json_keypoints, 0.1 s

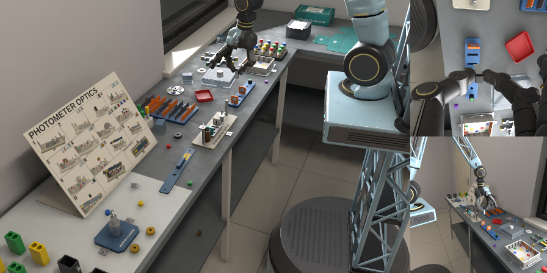R 520 -185 167, 12 -3 -99, 98 -18 13, 7, tips 0 -16 176, 30 97 176, 0 15 178, -30 96 176. Base. Camera 255 1297 888, 22 -79 -58, -97 -25 -1
{"arm": {"points": [505.2, -181.6, 285.7, 506.7, -182.5, 165.0, 533.3, -187.4, 168.4], "thumb": [0.0, -16.1, 175.7], "index": [30.3, 96.9, 175.9], "middle": [0.0, 14.5, 177.5], "ring": [-30.3, 95.9, 175.8]}, "base": [0.0, 0.0, 0.000]}

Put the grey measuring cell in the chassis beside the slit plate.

{"arm": {"points": [517.2, -116.9, 286.5, 520.9, -117.6, 166.1, 540.5, -121.2, 168.4], "thumb": [0.0, -7.6, 171.7], "index": [30.3, 97.2, 175.8], "middle": [0.0, 1.6, 171.8], "ring": [-30.3, 95.6, 175.9]}, "base": [0.2, 0.0, -0.001]}
